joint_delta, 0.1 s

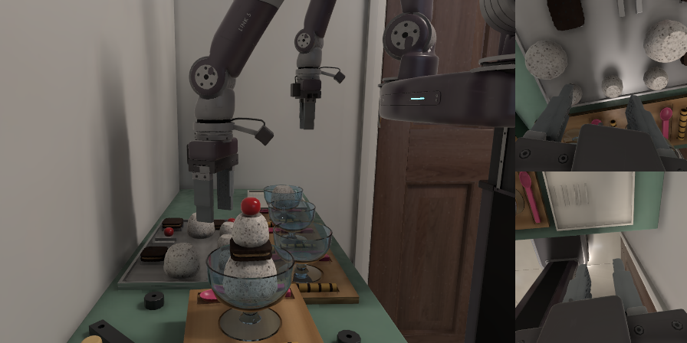R joints 34 1 41 119 0 20 -40, 275 -333 220, 0 0 -100, 11 -99 0, 30. L joints -14 46 37 64 1 33 -9, 500 76 93, -1 -1 -100, -38 -93 1, 68. Torso joints 808. Base. Camera 448 701 272, -3 -98 -18, -100 3 1

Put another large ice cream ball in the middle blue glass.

R500500500500499500501500 L561555466446491530446500 B500500500
